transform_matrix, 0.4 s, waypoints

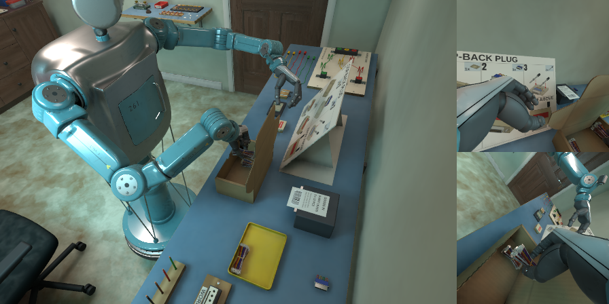R 526 -5 122, 25 0 -97, 1 100 0, 7, tips 15 32 124, 16 62 125, 7 45 63. L 602 207 199, 0 -77 -64, -100 0 0, 26, tips 15 -26 125, 21 -67 125, 4 -67 125. Base. Camera 776 -613 783, -32 63 -71, 92 39 -6
right matrix: -0.969 0.013 0.248 0.526 0.012 1.000 -0.004 -0.005 -0.248 -0.001 -0.969 0.122; gripper: 0.007; thumb: 0.015 0.032 0.124; index: 0.016 0.062 0.125; middle: 0.007 0.045 0.063
left matrix: -0.001 -1.000 -0.005 0.602 -0.643 0.005 -0.766 0.207 0.766 0.002 -0.643 0.199; gripper: 0.026; thumb: 0.015 -0.026 0.125; index: 0.021 -0.067 0.125; middle: 0.004 -0.067 0.125
base: 0.000 0.000 0.000

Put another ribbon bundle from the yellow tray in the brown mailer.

right matrix: -0.969 0.014 0.248 0.536 0.014 1.000 -0.003 -0.005 -0.248 0.001 -0.969 0.087; gripper: 0.000; thumb: 0.016 0.044 0.121; index: 0.017 0.051 0.122
left index: 0.021 -0.067 0.126
